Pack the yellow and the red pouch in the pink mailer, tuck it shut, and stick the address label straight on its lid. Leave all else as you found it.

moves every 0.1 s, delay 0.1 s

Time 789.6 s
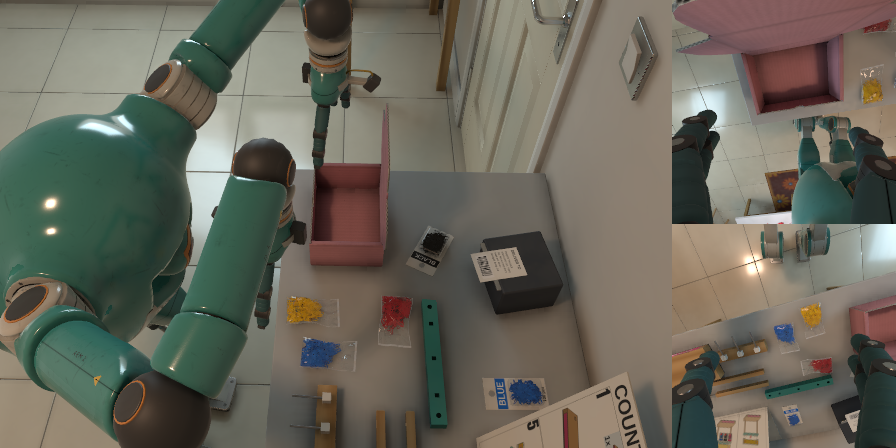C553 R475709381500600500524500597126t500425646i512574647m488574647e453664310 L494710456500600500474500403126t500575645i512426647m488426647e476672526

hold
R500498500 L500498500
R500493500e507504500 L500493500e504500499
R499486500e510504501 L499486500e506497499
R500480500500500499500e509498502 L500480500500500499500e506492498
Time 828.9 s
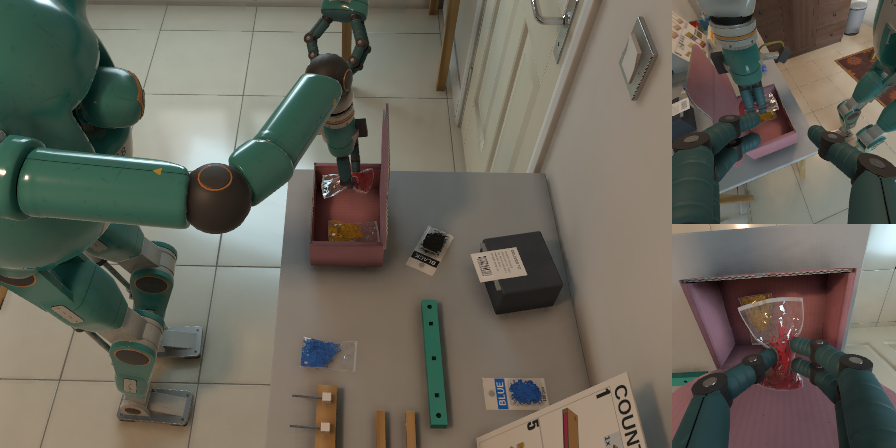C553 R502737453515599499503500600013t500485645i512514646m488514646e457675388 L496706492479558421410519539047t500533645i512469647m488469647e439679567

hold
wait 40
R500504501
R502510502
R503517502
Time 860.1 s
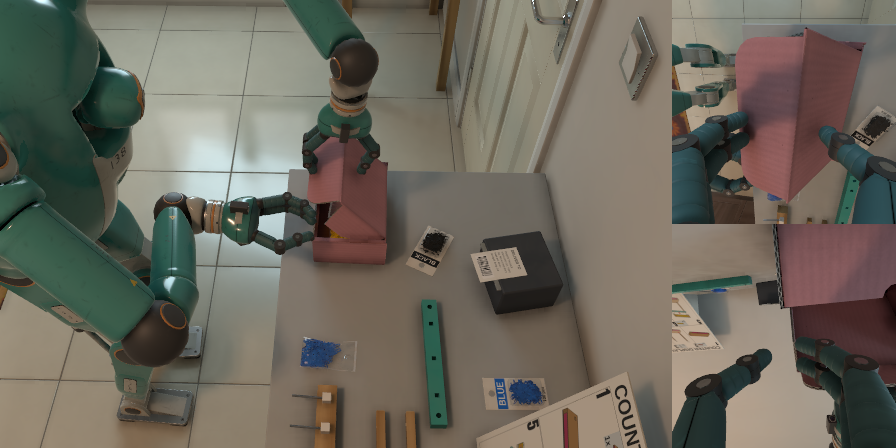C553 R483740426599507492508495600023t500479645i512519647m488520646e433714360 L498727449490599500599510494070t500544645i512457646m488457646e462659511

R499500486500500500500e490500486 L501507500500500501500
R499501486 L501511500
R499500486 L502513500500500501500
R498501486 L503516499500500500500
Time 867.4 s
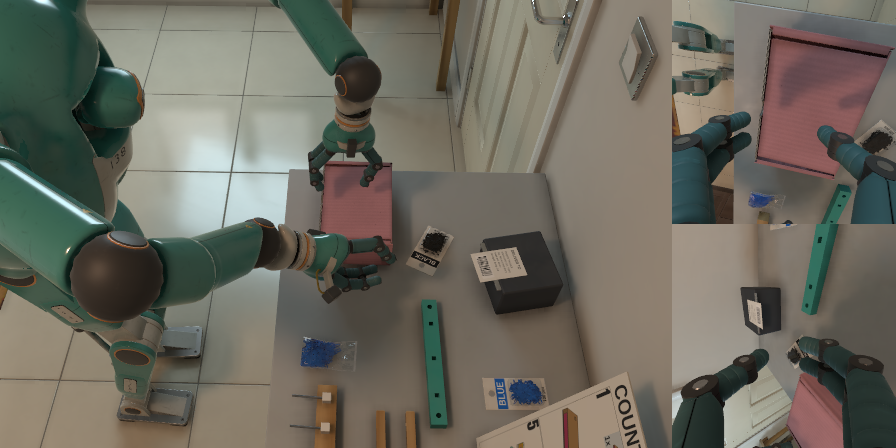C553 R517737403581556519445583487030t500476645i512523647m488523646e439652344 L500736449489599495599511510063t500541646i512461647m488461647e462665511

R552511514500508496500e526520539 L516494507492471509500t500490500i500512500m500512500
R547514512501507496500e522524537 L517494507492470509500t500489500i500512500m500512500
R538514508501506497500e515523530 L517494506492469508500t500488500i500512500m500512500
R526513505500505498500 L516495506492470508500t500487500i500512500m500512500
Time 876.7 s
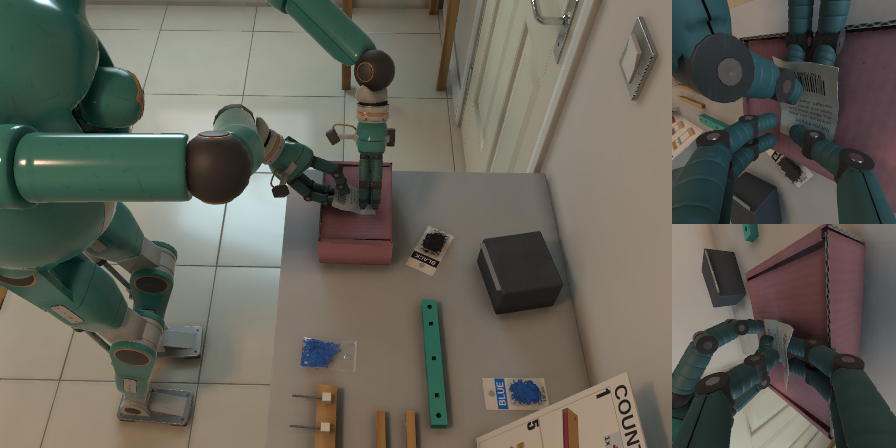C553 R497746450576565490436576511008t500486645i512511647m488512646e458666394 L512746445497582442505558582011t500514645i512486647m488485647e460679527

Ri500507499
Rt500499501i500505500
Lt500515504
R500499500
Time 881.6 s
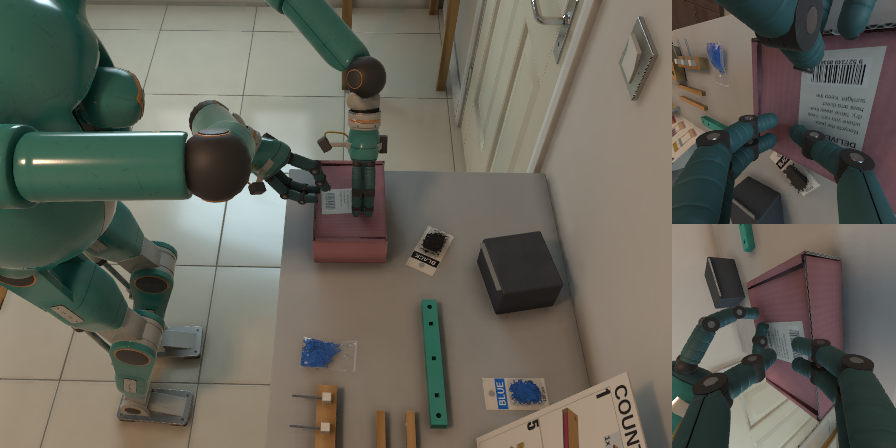C553 R487743449575565490436576510015t500484646i512516647m488515646e458664394 L509746441499582442502558582011t500514645i512486647m488485647e460679527

R494485474499493506500 L501503513t500508503
R494481463499491508500t500496500i500504500m500504500 L500503518
R498479453499489509500t500492500i500507500m500508500 L497503520t500509503
R502480447499488510500i500507500 L494503519
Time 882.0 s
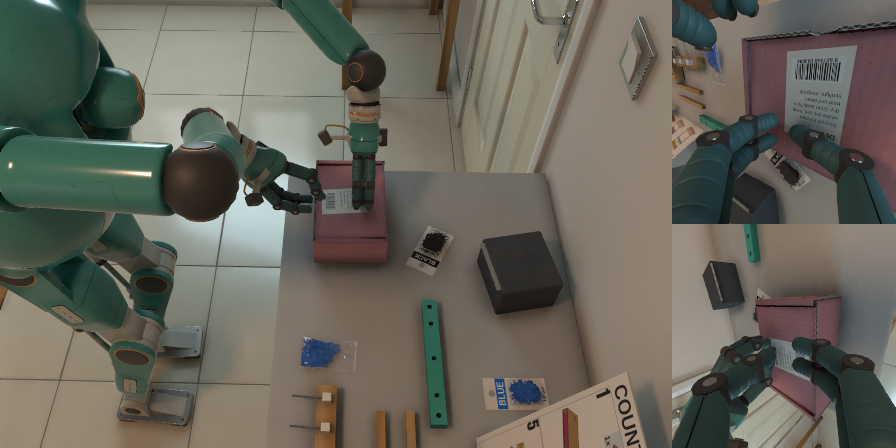C553 R484736437570571498429570502018t500482646i512517647m488517646e456655379 L509746446499582442502558582011t500514645i512486647m488485647e459679530

R505481444499488511500e461463432 L489504513e496495516
R507482444499488511500e455465439 L485504508
R506484449499489509500e455472450 L480504504t500510503
R506487457499491508500 L477504502
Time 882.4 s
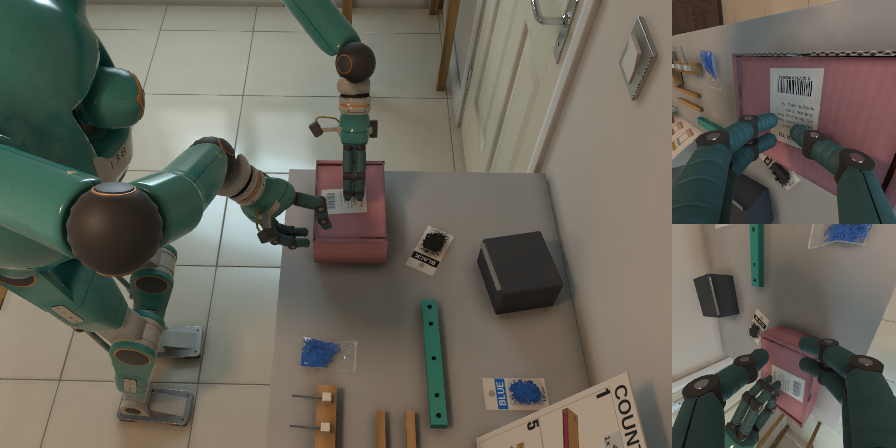C553 R486728413558581508420558487030t500476646i512523647m488523647e440640351 L504746451499582442502558581012t500514645i512486647m488485647e457677537

R504490471499494505500 L476504499
R503494483500496503500 L477505498t500509502
R502498493 L481504494
L486504490
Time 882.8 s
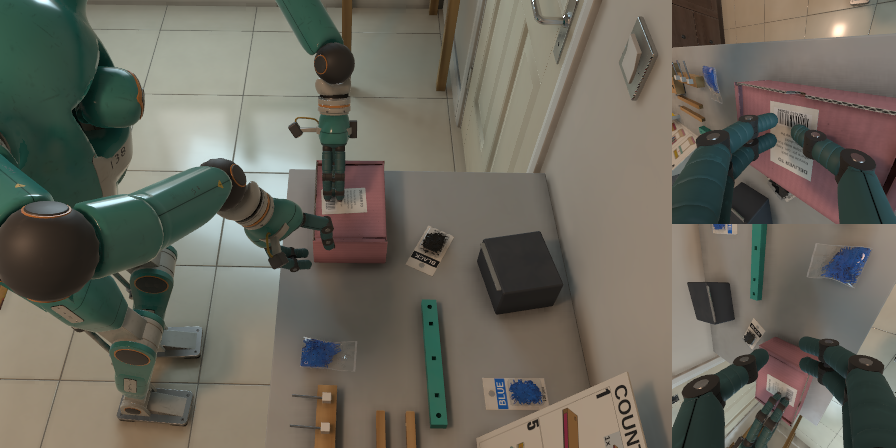C553 R488724402552585513418553480030t500476646i512523647m488523647e428634340 L495746450499582442502558582013t500516645i512486647m488485647e456674542

L492504484
L497504480500500501500
L503504481
L508504484t500506503
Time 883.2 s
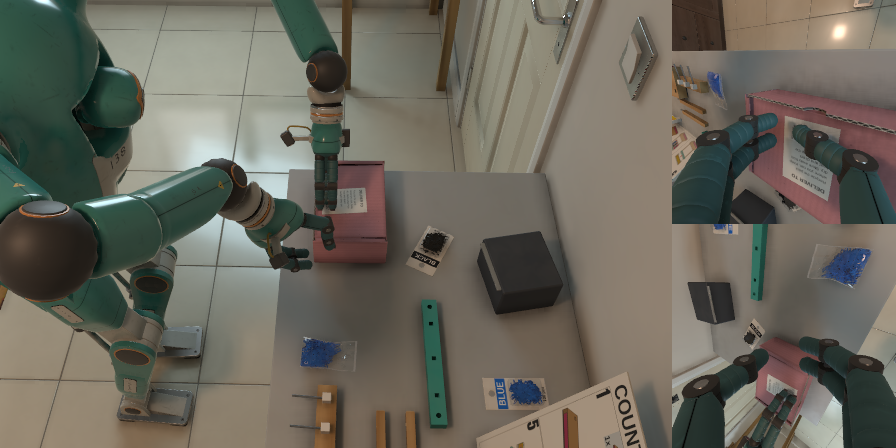C553 R488724402552585513418553480030t500476646i512523647m488523647e427634339 L493746444499582442502558582014t500517645i512486647m488485647e457674539

L515504490e505504484
L520504495
L521503500
L520503505
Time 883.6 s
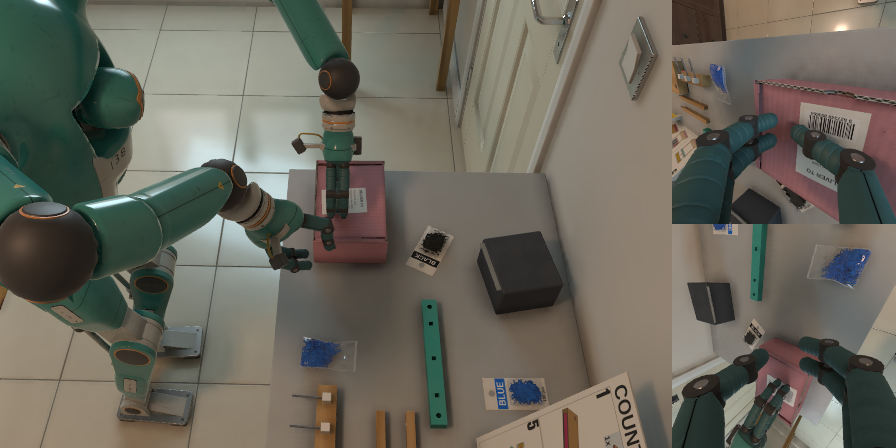C553 R488724402552585513418553480030t500476646i512523647m488523647e427634339 L499746440499582442502558582012t500515645i512486647m488485647e459675533

L514504509t500507502
L508504512
L500504513t500508502
L492503511
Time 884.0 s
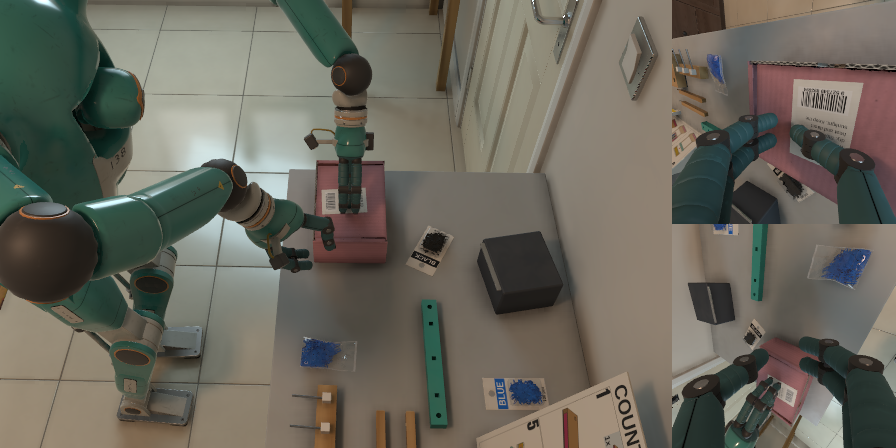C553 R488724402552585513418553480030t500476646i512523647m488523647e427634339 L503746443499582442502558581012t500514645i512486647m488485647e459677533

L484503506
L481502503
L484496504
L489489507t500511502i500496500m500496500e497487511
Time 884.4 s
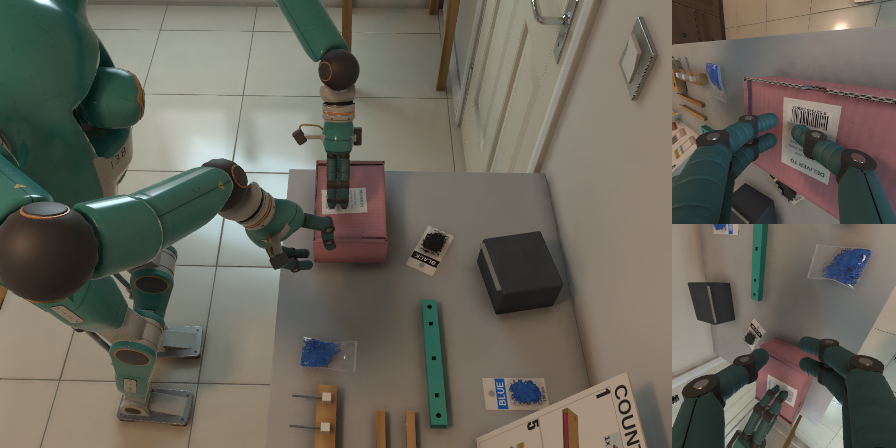C553 R488724402552585513418553480030t500476646i512523647m488523647e427634339 L497745446499582442502558582014t500517645i512486647m488485647e457676538

L497480517t500514501i500491500m500492500e495483517
L502474528t500504499e491483524
L504473540t500499499e486485531
L505472547t500495499e482486533
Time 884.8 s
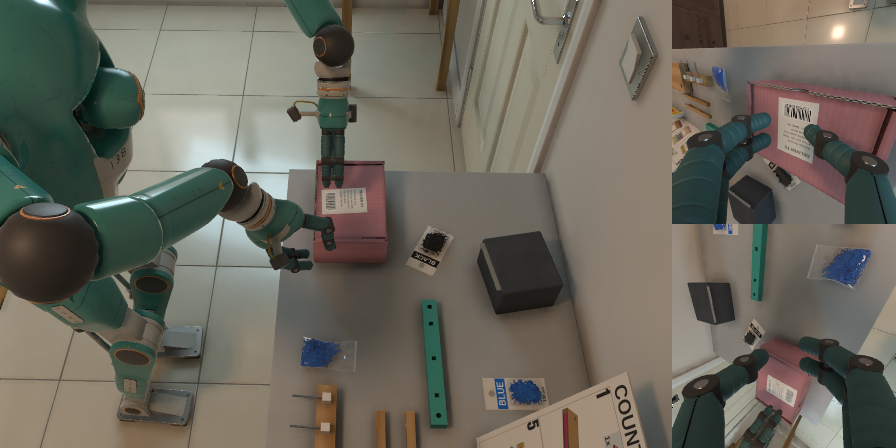C553 R488724402552585513418553480030t500476646i512523647m488523647e427634339 L496737455499582442502558582032t500528647i512478647m488479647e455669546

L505475547t500497499e481488531
L504479543e483490526
L503485532
L503489520
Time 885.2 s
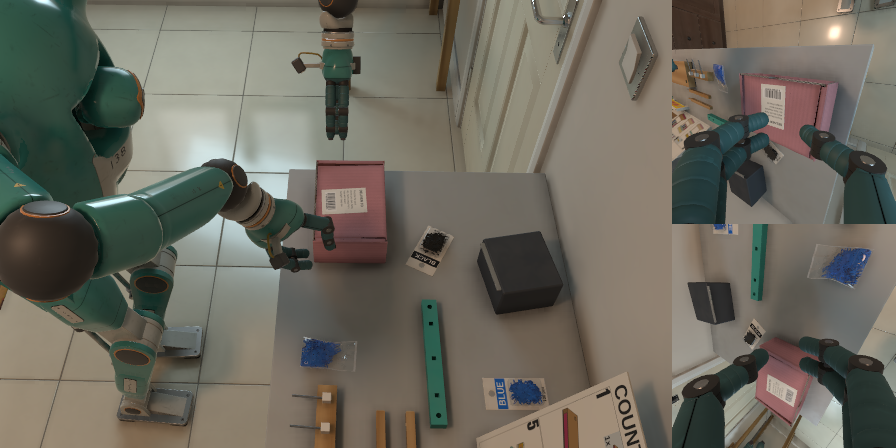C553 R488724402551585513418553480030t500476646i512523647m488523647e427634339 L498726474499582442502558582030t500524646i512477647m488478647e447664559

L501495509
hold
hold
hold
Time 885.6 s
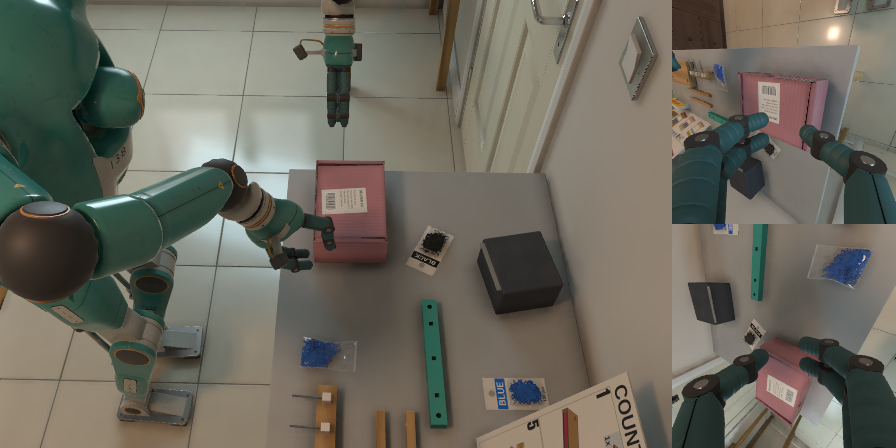C553 R488724402552585513418553480030t500476646i512523647m488523647e427634339 L498724478499582442502558582030t500524645i512477647m488477647e445662562

hold
hold
hold
hold
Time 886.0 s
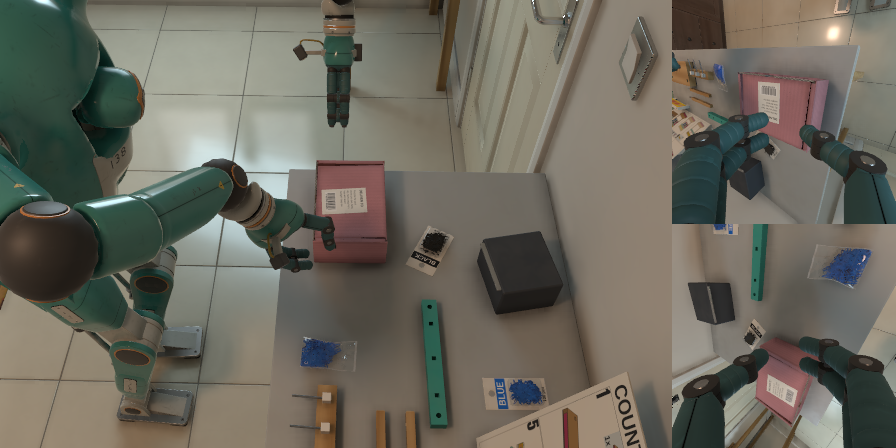C553 R488724402552585513418553480030t500476646i512523647m488523647e427634339 L498724478499582442502558582030t500524645i512477647m488477647e445663562

hold
hold
hold
hold
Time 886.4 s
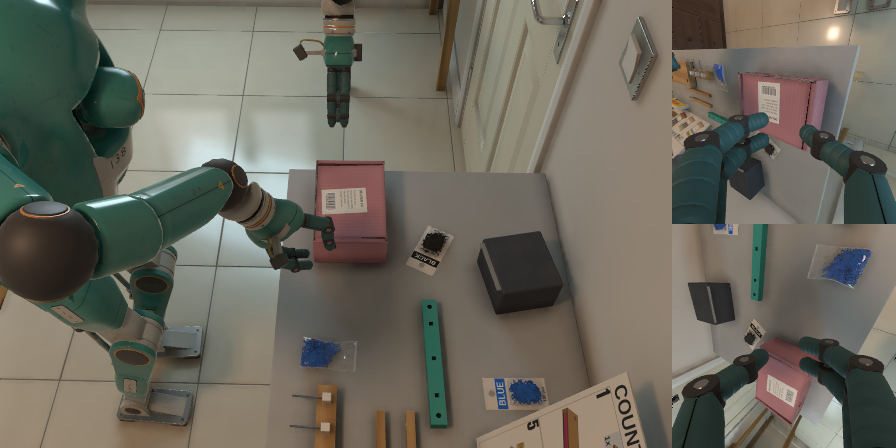C553 R488724402552585513418553480030t500476646i512523647m488523647e427634339 L498724478499582442502558582030t500524645i512477647m488477647e445663562

done
